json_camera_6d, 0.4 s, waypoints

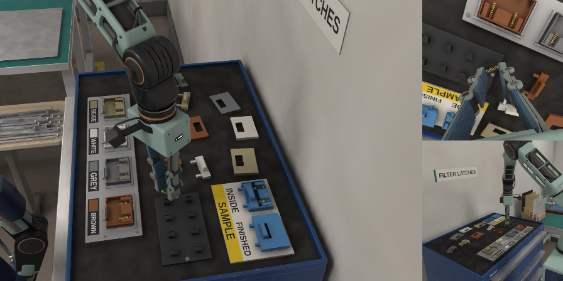R -86 87 892, 2 74 67, -74 -44 51, 23. Camera 716, 2 -74 -67
{"arm": {"position": [-0.086, 0.087, 0.892], "rotation": [-0.671, 0.507, -0.541, -0.742, -0.439, 0.507], "gripper": 0.023}}

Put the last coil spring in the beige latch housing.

{"arm": {"position": [-0.154, -0.005, 0.981], "rotation": [-0.336, 0.674, -0.657, -0.936, -0.160, 0.314], "gripper": 0.020}}
